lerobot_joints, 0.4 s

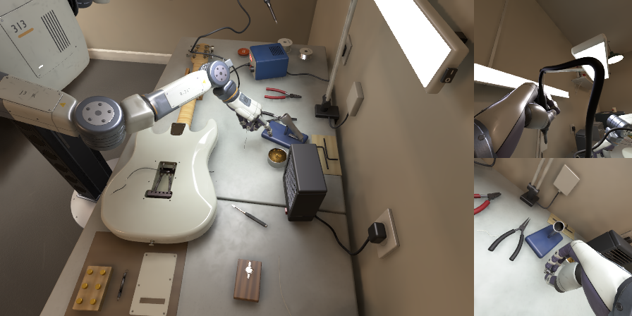R joints 70 -6 -83 58 36 -69 65, 647 132 70, -1 0 -100, 99 11 -1, 9, tips 15 34 124, 25 57 126, 7 58 126, -14 124 114, -22 42 51. L joints 56 67 -52 45 6 86 111, 562 496 345, 26 -93 -25, -49 10 -86, 0, tips 14 -50 121, 21 -49 124, 4 -49 123, -13 -59 120, -28 -46 108. Torso joints 640. Base. Camera 806 -482 716, -19 58 -79, 95 31 0
{"right_j1.pos": 70.4, "right_j2.pos": -5.7, "right_j3.pos": -83.4, "right_j4.pos": 58.5, "right_j5.pos": 36.4, "right_j6.pos": -68.6, "right_j7.pos": 64.8, "right_grip.pos": 9, "right_thumb_x.pos": 15.2, "right_thumb_y.pos": 33.8, "right_thumb_z.pos": 124.4, "right_index_x.pos": 24.8, "right_index_y.pos": 56.8, "right_index_z.pos": 126.3, "right_middle_x.pos": 7.5, "right_middle_y.pos": 58.0, "right_middle_z.pos": 125.8, "right_ring_x.pos": -14.1, "right_ring_y.pos": 123.5, "right_ring_z.pos": 114.3, "right_little_x.pos": -21.7, "right_little_y.pos": 42.1, "right_little_z.pos": 50.6, "left_j1.pos": 55.5, "left_j2.pos": 67.5, "left_j3.pos": -51.6, "left_j4.pos": 44.6, "left_j5.pos": 6.0, "left_j6.pos": 86.3, "left_j7.pos": 111.2, "left_grip.pos": 0, "left_thumb_x.pos": 13.9, "left_thumb_y.pos": -49.7, "left_thumb_z.pos": 120.8, "left_index_x.pos": 21.2, "left_index_y.pos": -49.3, "left_index_z.pos": 123.7, "left_middle_x.pos": 4.3, "left_middle_y.pos": -48.6, "left_middle_z.pos": 123.3, "left_ring_x.pos": -13.3, "left_ring_y.pos": -58.8, "left_ring_z.pos": 119.9, "left_little_x.pos": -27.9, "left_little_y.pos": -45.7, "left_little_z.pos": 107.8, "t1.pos": 640.2, "forward.pos": 0.0, "left.pos": 0.0, "turn_left.pos": 0.0}

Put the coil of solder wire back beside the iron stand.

{"right_j1.pos": 66.9, "right_j2.pos": -8.1, "right_j3.pos": -85.4, "right_j4.pos": 52.7, "right_j5.pos": 33.9, "right_j6.pos": -63.5, "right_j7.pos": 65.5, "right_grip.pos": 0, "right_thumb_x.pos": 15.7, "right_thumb_y.pos": 45.1, "right_thumb_z.pos": 120.3, "right_index_x.pos": 23.3, "right_index_y.pos": 51.0, "right_index_z.pos": 124.0, "right_middle_x.pos": 7.3, "right_middle_y.pos": 53.2, "right_middle_z.pos": 123.6, "right_ring_x.pos": -14.0, "right_ring_y.pos": 123.3, "right_ring_z.pos": 114.6, "right_little_x.pos": -21.4, "right_little_y.pos": 41.7, "right_little_z.pos": 50.9, "left_j1.pos": 55.5, "left_j2.pos": 67.5, "left_j3.pos": -51.6, "left_j4.pos": 44.6, "left_j5.pos": 6.0, "left_j6.pos": 86.3, "left_j7.pos": 111.2, "left_grip.pos": 0, "left_thumb_x.pos": 26.9, "left_thumb_y.pos": -81.6, "left_thumb_z.pos": 99.8, "left_index_x.pos": 19.2, "left_index_y.pos": -27.2, "left_index_z.pos": 110.6, "left_middle_x.pos": 4.9, "left_middle_y.pos": -40.6, "left_middle_z.pos": 118.1, "left_ring_x.pos": -11.3, "left_ring_y.pos": -50.8, "left_ring_z.pos": 116.9, "left_little_x.pos": -26.2, "left_little_y.pos": -44.7, "left_little_z.pos": 107.1, "t1.pos": 640.7, "forward.pos": 0.0, "left.pos": -0.1, "turn_left.pos": 0.0}
